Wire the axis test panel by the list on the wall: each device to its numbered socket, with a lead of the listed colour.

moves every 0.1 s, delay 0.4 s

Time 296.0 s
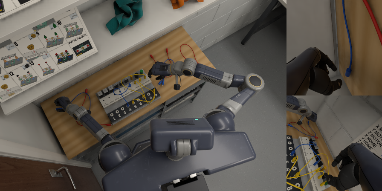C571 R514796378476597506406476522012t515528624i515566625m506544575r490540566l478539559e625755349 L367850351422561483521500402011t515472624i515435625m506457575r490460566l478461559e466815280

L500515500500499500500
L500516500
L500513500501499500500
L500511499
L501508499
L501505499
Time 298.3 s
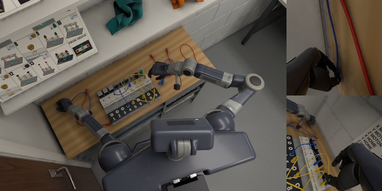C571 R514796378476597506406476522012t515528624i515566625m506544575r490540566l478539559e625755349 L367858351422561483522501403001t515463624i515439626m506457574r490460565l479461559e466815281

Lm500500497r500500497l501499498
R492499494499500500500 L501495498m500500497l501499498
R478499485498501500500e485492516 L503486499m500500497r500499497l500499498
R465500477496503499500 L506472500501501500500t502485495i503515495m500500497l500500498
R459500474494505499500 L509462500502503500500t502490497i502510497m500500497l500500498
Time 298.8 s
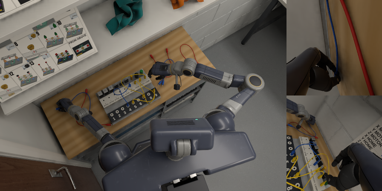C571 R514796378476597506406476522012t515528624i515566625m506544575r490540566l478539559e625755349 L367858351422561483522501403000t515463624i515439626m506456569r491460561l479461555e466815281

R457502474493507499500 L511456500503505500500t501491497i501509497r499499499l500499498
R456503476492507499500 L511451501504506500500t501489497i501511497m500499498
R455504478490508499500e450508522 L512450500505507500500t502487496i502513496r499499499
R455506480489509499500e449508518 L513449498505507500500t502486495i503515495r500499499
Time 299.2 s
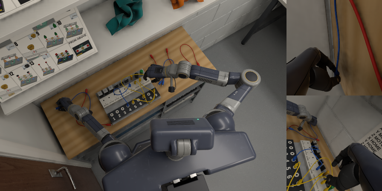C571 R505796372477597503406477525012t515528624i515566625m506544575r490540566l478539559e619752355 L369852351422561483522501402000t515463624i515440626m506456566r491459558l479459553e467815279

R455509482489509500500e450512512 L515451494505507500500t502484494i503517494r500498499
R455512485489509501500e451516506 L517452488505508500500t502483493i502518493
R455514488489509501500e453516502 L517453483506508500500t502483494i502518493
R455517491489509501500e456517498 L518454480506508500500
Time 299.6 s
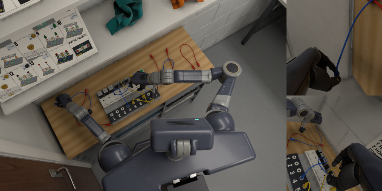C571 R486797362479597492409483537012t515528624i515566625m506544575r490540566l478539559e599755366 L374832352421562494513507401001t515463624i516439626m507455563r490459557l478459551e468816275

R456520495489509502500e458519494 L519456478505508500500
R457523498489509503500e462517492 L519456477505507499500
R458525499489509503500 L518456477505507499500
R460526498490509503500 L517455479505507499500
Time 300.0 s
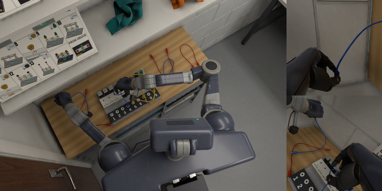C571 R466802355477595479414491551012t515528624i515566625m506544575r490540566l478539559e577760369 L381811349421561508501515401000t515463624i515440626m507455563r490457556l478458551e470816272

R463530497491509504500 L513456483505506499500
R468534496491508504500 L507457489504505499500
R476539494492507504500e479520482 L503461494503503499500
R485544493493507504500e487521482 L500468497502502499500
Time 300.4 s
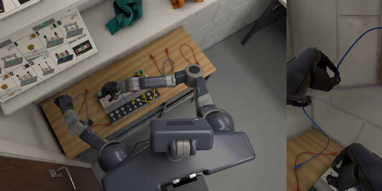C571 R446812353471590466422499563012t515528624i515566625m506544575r490540566l478539559e560768366 L389792340423560522489523403000t515463624i516440626m507455563r490457556l478458551e470816272

R492544492494506504500e491521483 L500475498t502487496i502512496
R495538493496504503500 L501481499t501492498i501508498
R498526495 L502487499
R500511497
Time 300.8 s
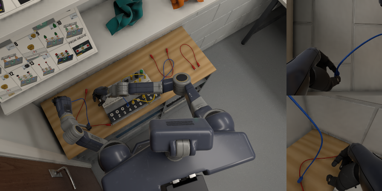C571 R431827351463583457430505571012t515528624i515566625m506544575r490540566l478539559e547776358 L393774335426559532482528406000t515463624i516440626m507455563r490457556l478458551e459814282

L501498499r500500501l500500501
hold
hold
hold
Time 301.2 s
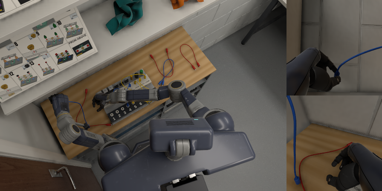C571 R427843347458578454433508574012t515528624i515566625m506544575r490540566l478539559e544784352 L393766335427559533481529406001t515463625i515439626m507455563r490457556l478458551e451810289

hold
R502498500 L502499500
hold
hold
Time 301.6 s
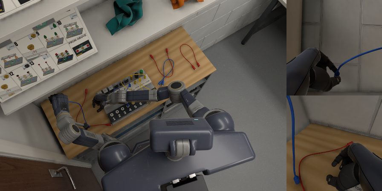C571 R427844347458578454434507574012t515528624i515566625m506544575r490540566l478539559e543784352 L393765335427559533481529406001t515463625i515439626m507455563r490457557l478458552e451810289

hold
R498505486496501500500
R494512472492501501500
R491516465489501501500
